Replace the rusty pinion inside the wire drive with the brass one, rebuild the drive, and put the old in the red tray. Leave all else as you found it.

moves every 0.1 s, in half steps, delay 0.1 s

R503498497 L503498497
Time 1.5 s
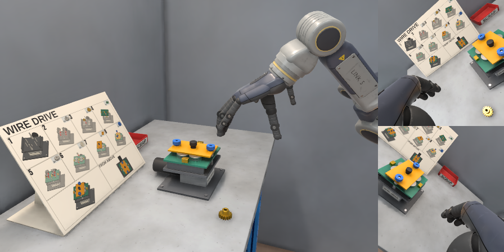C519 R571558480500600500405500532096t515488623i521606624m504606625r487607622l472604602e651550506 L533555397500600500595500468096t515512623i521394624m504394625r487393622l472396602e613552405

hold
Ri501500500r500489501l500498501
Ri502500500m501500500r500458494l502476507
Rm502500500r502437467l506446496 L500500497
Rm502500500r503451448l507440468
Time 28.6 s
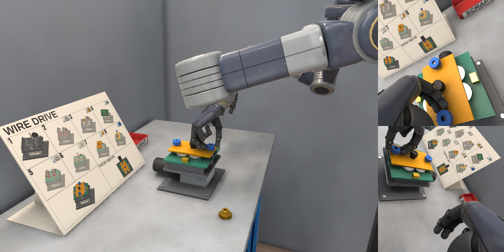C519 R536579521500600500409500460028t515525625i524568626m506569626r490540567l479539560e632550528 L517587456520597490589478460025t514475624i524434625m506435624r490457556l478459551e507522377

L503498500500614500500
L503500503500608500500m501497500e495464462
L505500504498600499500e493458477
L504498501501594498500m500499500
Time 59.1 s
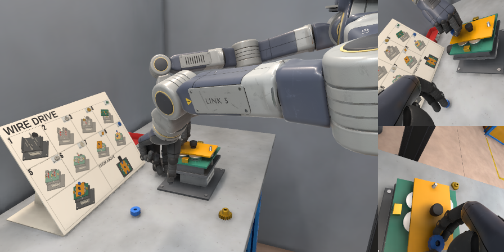C519 R490587466484597515569522432019t517529624i524563625m506563625r490542556l478542551e549522496 L487579394500600500541500409031t515476625i524430625m506430625r490460566l478461559e543513310

hold
hold
hold
R504500498
hold
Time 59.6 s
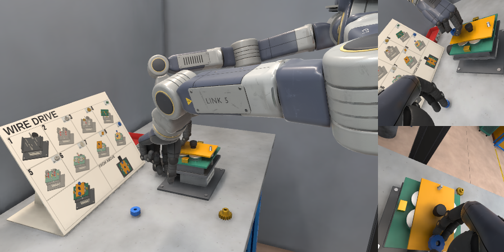C519 R490587466484598515570522432019t516529624i524563625m506564625r490543556l478542551e548522496 L487579394500600500541500409031t515476625i524430625m506430625r490460566l478461559e543513310

L503498503
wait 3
Rt499513497i499494499m500494498 L502500501
Rt500501500i500499500m500499500
Rt500499500i500501500m500501500
R503500500502508501500t500498500i500503500m500503500
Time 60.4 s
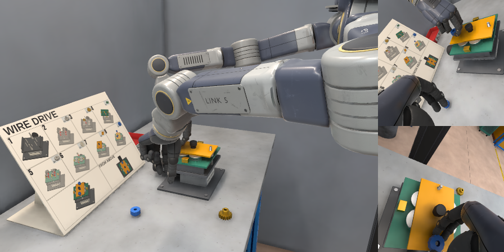C519 R490587466484598515570522432023t516527625i524564625m506564626r490543556l478542551e548522496 L487579394500600500541500409031t515476625i524430625m506430625r490460566l478461559e543513310

R503500500503548500500t499498500i500504500m500504500e511506527
R500498500501592498500m500503500
R499498502500614500500i500501500
R500498503499616502500r500499502l500499501e545528565
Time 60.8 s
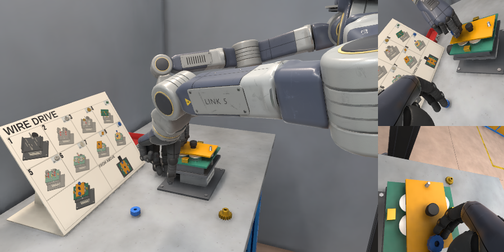C519 R489587465495597523521523405028t515525625i524568625m506568626r490543556l478542551e554526506 L487579394500600500541500409031t515476625i524430625m506430625r490460566l478461559e543513310

R500496503499612502500
R500496503500608500500r500498506l501497503e537514546
R500498500500604500500r500499504l501499505
R499500502500602500500l500499503
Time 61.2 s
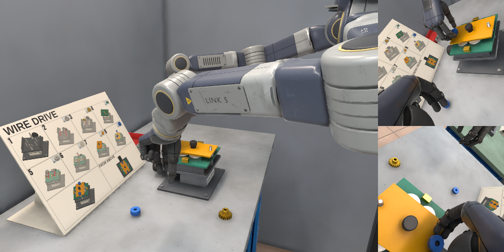C519 R490586466513597519444523420028t515525625i524568625m506568626r490541561l479539554e562530516 L487579395500600500541500409031t515476625i524430625m506430625r490460566l478461559e543513310

R499500504499602502500r500500502l500500502
R501498506499602502500l500500502
R502498504500604500500r500500502
R502500504500606500500r500500502l500500502
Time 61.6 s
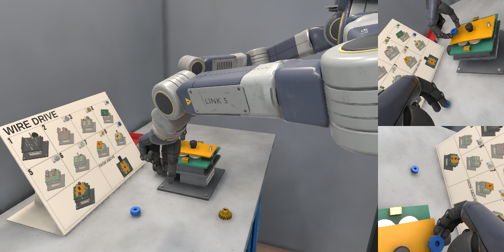C519 R489586466522597506406522473028t515525625i524568625m506568626r490541563l478539557e565532518 L487579395500600500541500409031t515476625i524430625m506430625r490460566l478461559e543513310

R503500505500610500500r500500502
R503500505500614500500r500500502l500500502e473506460
R505498504500616500500
R506498505501618498500i499501500r500500501e464502442
